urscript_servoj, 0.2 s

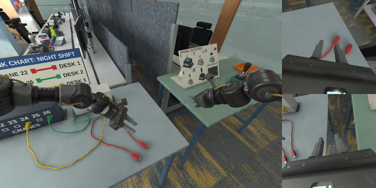R joints 102 66 -106 124 -39 -19 -70, 563 -293 1038, 64 37 -67, 50 -87 0, 33. L joints 93 24 -114 98 -25 21 -114, 490 -5 942, -19 -70 -69, -97 26 0, 33. Torso joints 746. Base. Camera 135 -8 1452, 76 -7 -64, -10 -100 0
servoj([1.7719, 1.1510, -1.8415, 2.1651, -0.6804, -0.3331, -1.2194]) # right
rq_move(179) # right
servoj([1.6160, 0.4141, -1.9902, 1.7158, -0.4419, 0.3706, -1.9813]) # left
rq_move(179) # left
set_torso([0.746])
set_base([0.000, 0.000, 0.0000])

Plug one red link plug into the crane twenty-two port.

servoj([1.6050, 0.3157, -2.0364, 1.6085, -0.4524, 0.5575, -2.1516]) # left
set_base([0.000, 0.000, 0.0003])
